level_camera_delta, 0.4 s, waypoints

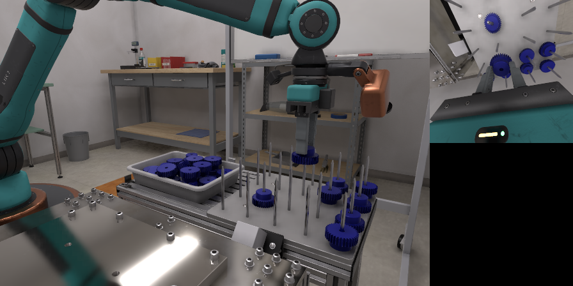R 180 152 562, 0 100 0, 58 0 81, 35. Camera 300, 0 25 97, 100 1 0

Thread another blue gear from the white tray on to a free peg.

R524501474500500500491
